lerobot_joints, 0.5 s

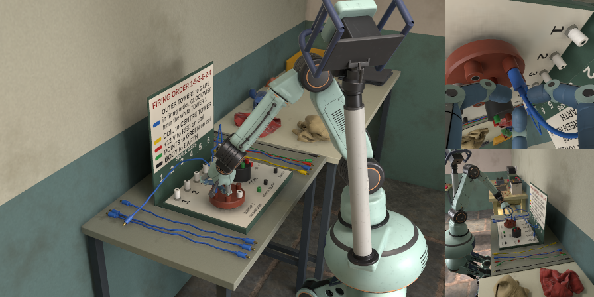R joints -35 14 119 -63 51 103, 425 122 126, 44 -44 -78, 79 -22 58, 21, tips 0 -18 133, 16 9 132, -16 9 132. Torso joints 193. Base. Camera -289 1432 1048, 41 -78 -47, -88 -47 0
{"j1.pos": -35.3, "j2.pos": 13.7, "j3.pos": 119.3, "j4.pos": -63.2, "j5.pos": 51.4, "j6.pos": 103.4, "grip.pos": 15, "thumb_x.pos": 0.0, "thumb_y.pos": -18.3, "thumb_z.pos": 132.6, "index_x.pos": 15.7, "index_y.pos": 9.3, "index_z.pos": 132.2, "middle_x.pos": -16.0, "middle_y.pos": 9.2, "middle_z.pos": 132.1, "t1.pos": 193.3, "forward.pos": 0.0, "left.pos": 0.0, "turn_left.pos": 0.0}

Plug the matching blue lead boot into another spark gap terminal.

{"j1.pos": -37.0, "j2.pos": 11.1, "j3.pos": 108.7, "j4.pos": -47.5, "j5.pos": 49.7, "j6.pos": 103.3, "grip.pos": 17, "thumb_x.pos": 0.0, "thumb_y.pos": -19.4, "thumb_z.pos": 132.6, "index_x.pos": 17.2, "index_y.pos": 10.0, "index_z.pos": 132.2, "middle_x.pos": -17.4, "middle_y.pos": 9.9, "middle_z.pos": 132.1, "t1.pos": 193.3, "forward.pos": 0.0, "left.pos": -0.2, "turn_left.pos": 0.0}
